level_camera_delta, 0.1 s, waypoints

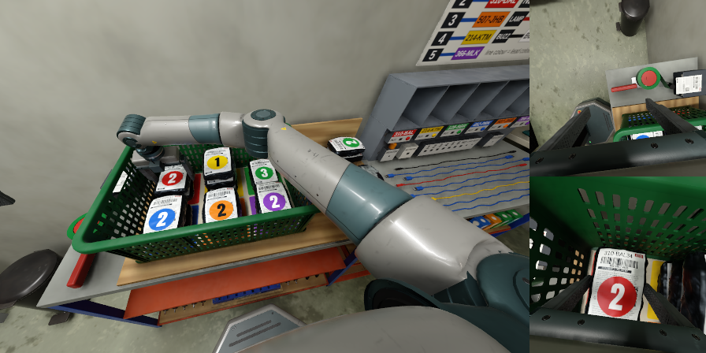R -350 504 475, -5 97 25, 98 0 20, 119. L -534 301 153, 0 100 0, -20 0 98, 128. Base. Head -18 46. Camera 595, 0 72 70, 100 0 0

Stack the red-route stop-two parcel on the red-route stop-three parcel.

R500507500500499500509 L500499500500499500500 B500500500 E501500
